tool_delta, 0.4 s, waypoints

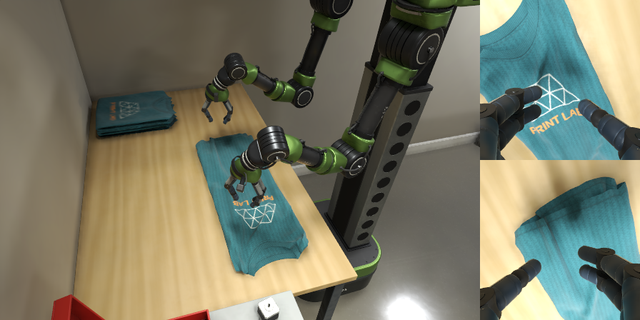R -81 747 1155, 0 100 0, 100 0 -4, 41, tips 0 -30 146, 12 28 147, -12 28 146. L 23 749 717, 0 100 0, -95 0 30, 40, tips 0 29 146, 12 -28 147, -12 -28 147. Base. Camera 1716, 1 64 77, 100 -1 0

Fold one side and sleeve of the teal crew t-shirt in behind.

R501506499499500501501t500500500i500500500m500500500 L512489499500500499501t500500500i500500500m500500500 B500500500
